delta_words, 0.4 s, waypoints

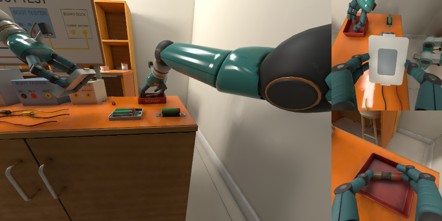R -70 125 538, -31 68 66, 84 -13 53, 55, tips 0 -38 145, 12 29 146, -12 39 147. L -283 43 348, 70 71 6, 8 0 -100, 72, tips 0 45 145, 12 -44 146, -12 -44 147. Base. Camera 164, 0 38 93, 100 0 0

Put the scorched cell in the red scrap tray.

R down 10 near 1 tipaway 0 close 15t500501500i500500500m500498500 L right 0 close 15t500464491i500530494m500532494 B500500500
